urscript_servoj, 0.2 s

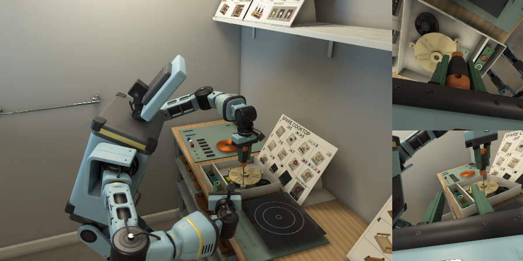R joints 101 74 -87 110 -2 53 -102, 442 -196 205, 1 100 -1, 100 -1 1, 50. L joints 133 12 -98 76 108 -90 3, 547 34 187, 0 0 -100, -86 -50 0, 32. Torso joints 411. Base. Camera 395 -1115 855, -5 91 -42, 100 3 -4
servoj([1.7610, 1.2857, -1.5187, 1.9241, -0.0308, 0.9191, -1.7763]) # right
rq_move(138) # right
servoj([2.3285, 0.2142, -1.7166, 1.3281, 1.8765, -1.5644, 0.0483]) # left
rq_move(180) # left
set_torso([0.411])
set_base([0.000, 0.000, 0.0000])

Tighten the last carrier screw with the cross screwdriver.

servoj([1.7698, 1.2884, -1.5146, 1.9287, -0.0323, 0.9175, -1.7674]) # right
servoj([2.3151, 0.2185, -1.6811, 1.3293, 1.8520, -1.5905, -0.4555]) # left
rq_move(255) # left
set_torso([0.408])
set_base([0.000, 0.000, 0.0001])
